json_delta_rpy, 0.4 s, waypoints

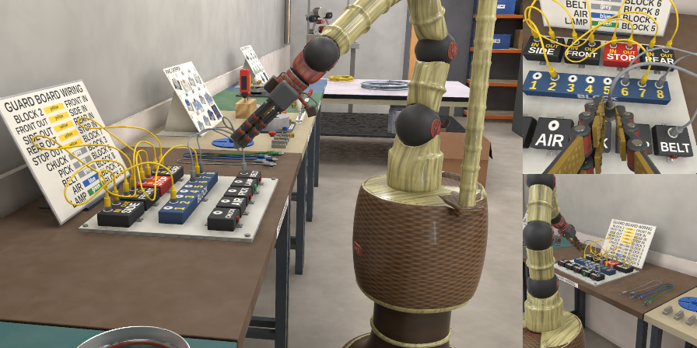R 583 135 1037, 63 -27 -73, -29 -95 10, 12. Base. Camera 851 1497 1322, -22 -94 -27, -97 23 1

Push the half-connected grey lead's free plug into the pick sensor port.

{"arm": {"position": {"x": 11.4, "y": 22.1, "z": -48.7}, "rotation": {"roll": -0.5, "pitch": -9.6, "yaw": -1.0}, "grip": 0.00}}
